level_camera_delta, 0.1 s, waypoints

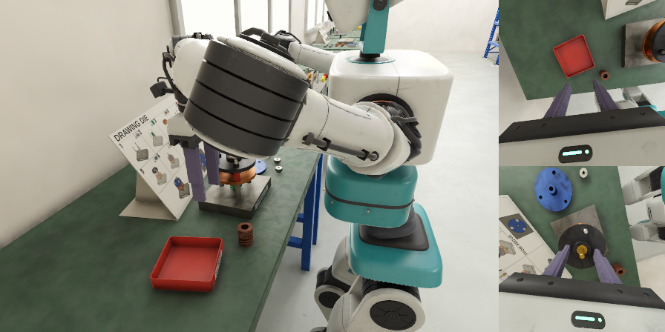R -65 382 834, 0 100 0, 64 0 -77, 60. L -103 329 537, 0 100 0, 35 0 94, 54. Base. Camera 1394, -2 47 88, 100 5 0

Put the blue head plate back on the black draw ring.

R501464501500500500500 L501500500500500501500 B500500500
